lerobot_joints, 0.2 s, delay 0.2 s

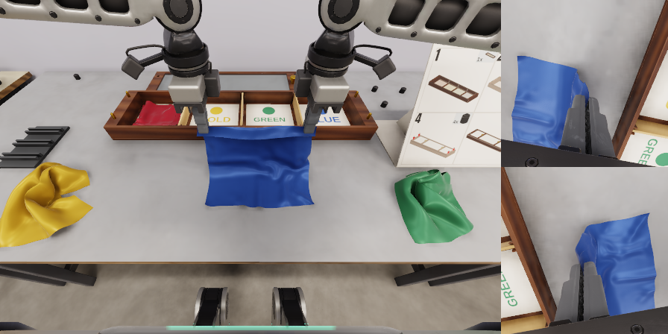R joints 100 35 -95 101 99 -89 -25, 440 -124 136, 0 0 -100, -100 0 0, 2. L joints 112 29 -109 99 108 -79 -25, 440 100 136, 0 0 -100, 100 0 0, 2. Torso joints 326. Base. Head 0 52. Camera 115 0 412, 61 0 -79, 0 -100 0
{"right_j1.pos": 100.4, "right_j2.pos": 35.1, "right_j3.pos": -94.9, "right_j4.pos": 100.6, "right_j5.pos": 98.6, "right_j6.pos": -89.5, "right_j7.pos": -25.1, "right_grip.pos": 2, "left_j1.pos": 111.6, "left_j2.pos": 28.8, "left_j3.pos": -109.4, "left_j4.pos": 98.7, "left_j5.pos": 107.7, "left_j6.pos": -79.2, "left_j7.pos": -24.8, "left_grip.pos": 2, "t1.pos": 326.1, "forward.pos": 0.0, "left.pos": 0.0, "turn_left.pos": 0.0, "pan.pos": 0.0, "tilt.pos": 52.1}

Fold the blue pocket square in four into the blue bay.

{"right_j1.pos": 96.6, "right_j2.pos": 32.3, "right_j3.pos": -96.2, "right_j4.pos": 92.9, "right_j5.pos": 95.4, "right_j6.pos": -86.9, "right_j7.pos": -30.1, "right_grip.pos": 1, "left_j1.pos": 106.7, "left_j2.pos": 25.9, "left_j3.pos": -110.4, "left_j4.pos": 90.9, "left_j5.pos": 105.1, "left_j6.pos": -77.3, "left_j7.pos": -29.3, "left_grip.pos": 1, "t1.pos": 326.1, "forward.pos": 0.2, "left.pos": 0.1, "turn_left.pos": 0.0, "pan.pos": 0.0, "tilt.pos": 52.1}
